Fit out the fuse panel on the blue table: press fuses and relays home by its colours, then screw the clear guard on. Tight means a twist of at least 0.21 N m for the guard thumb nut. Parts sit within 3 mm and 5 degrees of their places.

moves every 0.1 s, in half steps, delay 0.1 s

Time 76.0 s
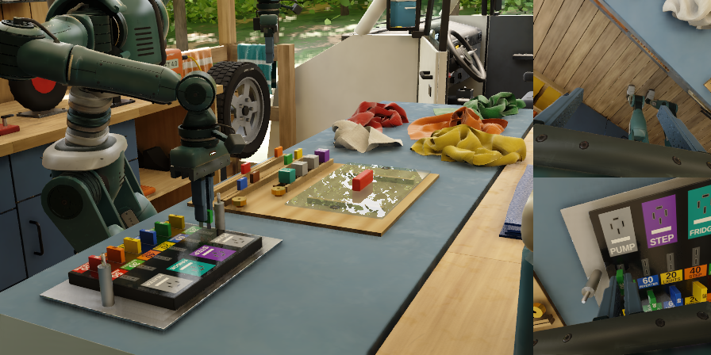C516 R469597515499600499452499412008e397522518 L501554730500600500495500400110e441483770

hold
R500504500
R498510500502500498500
R498516500
R498518500
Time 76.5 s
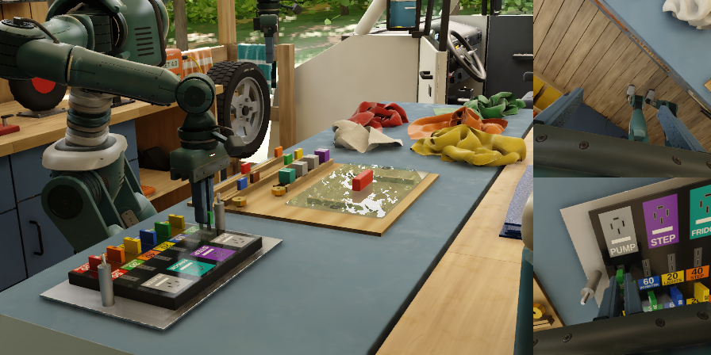C516 R469598515500600500452500412008e397522518 L502554730500600500495500400110e441483770

R502524500
R500528500
R500532500
R500534500
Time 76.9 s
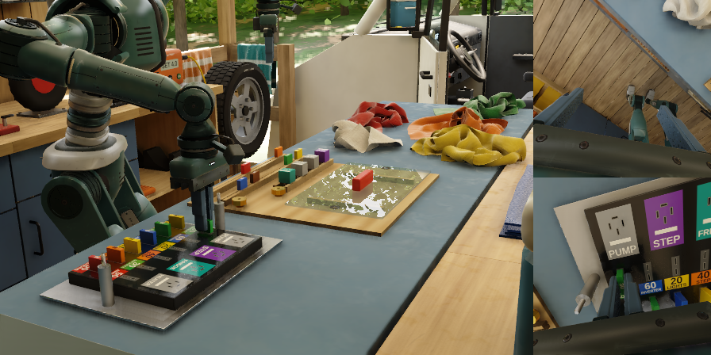C516 R469602515501600500452500412008e398522518 L501554730500600500495500400110e441483770

R500532500
hold
hold
R500514500
R500500500
